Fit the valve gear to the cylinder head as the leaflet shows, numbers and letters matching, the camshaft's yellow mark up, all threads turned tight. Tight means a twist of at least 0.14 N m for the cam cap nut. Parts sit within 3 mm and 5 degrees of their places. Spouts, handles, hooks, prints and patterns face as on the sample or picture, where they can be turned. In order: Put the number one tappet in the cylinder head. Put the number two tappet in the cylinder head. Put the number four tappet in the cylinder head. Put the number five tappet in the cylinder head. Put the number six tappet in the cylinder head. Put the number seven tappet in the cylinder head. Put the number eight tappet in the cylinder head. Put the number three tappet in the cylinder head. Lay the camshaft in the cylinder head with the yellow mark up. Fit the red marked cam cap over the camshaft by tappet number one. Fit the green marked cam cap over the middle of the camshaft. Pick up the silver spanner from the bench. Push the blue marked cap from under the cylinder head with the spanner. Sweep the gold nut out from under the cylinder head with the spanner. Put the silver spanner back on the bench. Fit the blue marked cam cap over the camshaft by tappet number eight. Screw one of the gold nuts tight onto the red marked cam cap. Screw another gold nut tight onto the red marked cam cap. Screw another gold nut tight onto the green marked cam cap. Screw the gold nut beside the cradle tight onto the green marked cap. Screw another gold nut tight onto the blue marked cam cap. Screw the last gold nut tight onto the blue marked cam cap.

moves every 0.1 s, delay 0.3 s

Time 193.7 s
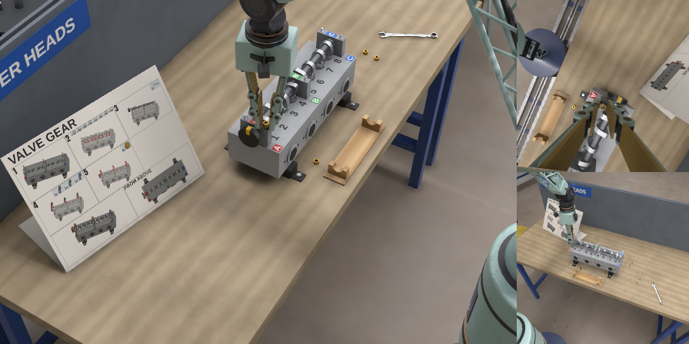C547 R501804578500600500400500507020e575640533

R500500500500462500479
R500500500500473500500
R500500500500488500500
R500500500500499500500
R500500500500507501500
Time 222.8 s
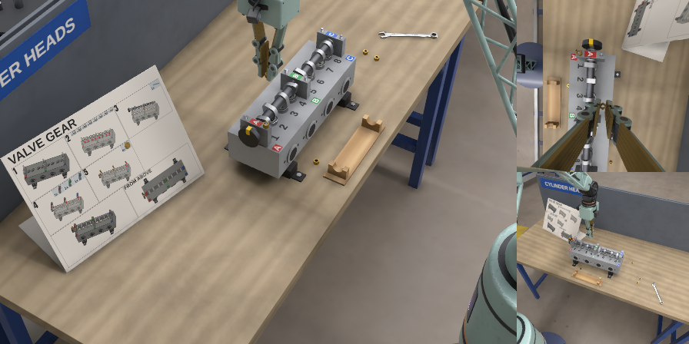C547 R501797610500600501414500551011e575645547

R486500470499482501500
R486499471499481500500
R486500472499482500500
R489505477499485500500
R492509483499488501500
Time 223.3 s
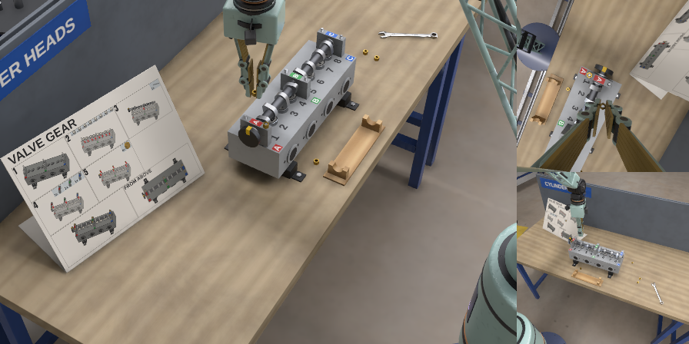C547 R493797594500600501401500517011e573644539

R495511490499493501500
R498510495
R499506499499500500500
hold
hold
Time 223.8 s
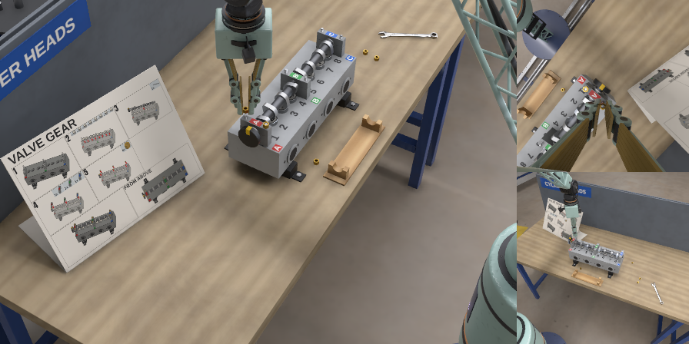C547 R489801585500600501400500499011e569645536

hold
R500502499
R500504499
R500505499
R500504500
R500504500
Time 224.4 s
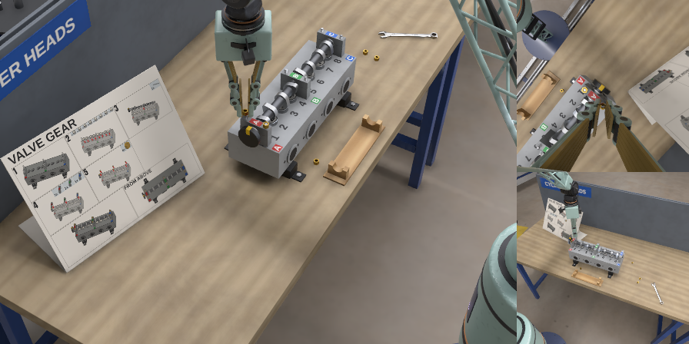C547 R489802585500600500400500499011e569645537

R500504500500502500500
R500503500500516500500
R500503500500532500500
R500503500500539500500
R500503500500540500500
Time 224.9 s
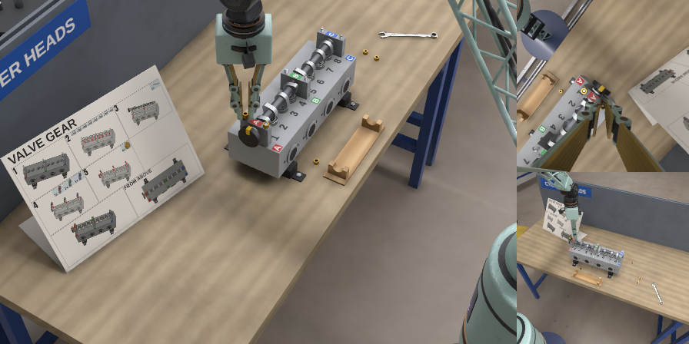C547 R489804585500600500400500503011e568646537

R500503500500540500500
R500503500500540500500
R500503500500540500500
R500503500500540500500
R500503500500540500500
